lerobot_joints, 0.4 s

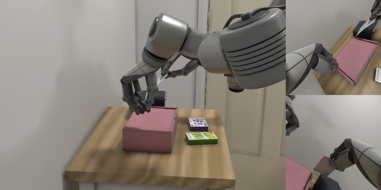R joints 2 58 -57 124 -64 -73 107, 494 -290 173, 78 -14 -61, 61 -11 79, 0, tips 18 44 133, 25 55 135, 6 58 134, -11 52 130. L joints 61 31 -77 107 42 -61 59, 578 -68 130, -14 -4 -99, -79 61 8, 0, tips 18 -44 133, 25 -55 135, 7 -54 135, -11 -55 131. Torso joints 805. Camera 644 935 449, -6 -96 -27, -100 6 0
{"right_j1.pos": 2.5, "right_j2.pos": 58.1, "right_j3.pos": -57.4, "right_j4.pos": 124.2, "right_j5.pos": -63.5, "right_j6.pos": -72.9, "right_j7.pos": 106.5, "right_grip.pos": 0, "right_thumb_x.pos": 17.6, "right_thumb_y.pos": 44.2, "right_thumb_z.pos": 133.2, "right_index_x.pos": 25.5, "right_index_y.pos": 55.2, "right_index_z.pos": 135.3, "right_middle_x.pos": 6.3, "right_middle_y.pos": 57.7, "right_middle_z.pos": 134.5, "right_ring_x.pos": -11.4, "right_ring_y.pos": 52.2, "right_ring_z.pos": 130.2, "left_j1.pos": 61.0, "left_j2.pos": 30.9, "left_j3.pos": -76.8, "left_j4.pos": 107.5, "left_j5.pos": 41.7, "left_j6.pos": -61.4, "left_j7.pos": 59.2, "left_grip.pos": 0, "left_thumb_x.pos": 17.5, "left_thumb_y.pos": -44.1, "left_thumb_z.pos": 133.5, "left_index_x.pos": 25.0, "left_index_y.pos": -54.8, "left_index_z.pos": 135.3, "left_middle_x.pos": 6.5, "left_middle_y.pos": -54.2, "left_middle_z.pos": 135.2, "left_ring_x.pos": -11.1, "left_ring_y.pos": -55.5, "left_ring_z.pos": 131.1, "t1.pos": 805.1}

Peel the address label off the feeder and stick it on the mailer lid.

{"right_j1.pos": 10.4, "right_j2.pos": 40.9, "right_j3.pos": -61.1, "right_j4.pos": 118.9, "right_j5.pos": -62.1, "right_j6.pos": -79.0, "right_j7.pos": 93.6, "right_grip.pos": 0, "right_thumb_x.pos": 15.6, "right_thumb_y.pos": 56.2, "right_thumb_z.pos": 129.2, "right_index_x.pos": 23.5, "right_index_y.pos": 47.4, "right_index_z.pos": 132.2, "right_middle_x.pos": 6.6, "right_middle_y.pos": 54.0, "right_middle_z.pos": 132.6, "right_ring_x.pos": -11.1, "right_ring_y.pos": 51.6, "right_ring_z.pos": 129.9, "left_j1.pos": 61.0, "left_j2.pos": 30.9, "left_j3.pos": -76.8, "left_j4.pos": 107.4, "left_j5.pos": 41.6, "left_j6.pos": -61.4, "left_j7.pos": 59.3, "left_grip.pos": 0, "left_thumb_x.pos": 17.8, "left_thumb_y.pos": -46.9, "left_thumb_z.pos": 132.5, "left_index_x.pos": 24.7, "left_index_y.pos": -52.8, "left_index_z.pos": 134.5, "left_middle_x.pos": 6.5, "left_middle_y.pos": -54.1, "left_middle_z.pos": 135.3, "left_ring_x.pos": -11.1, "left_ring_y.pos": -54.8, "left_ring_z.pos": 131.1, "t1.pos": 805.6}
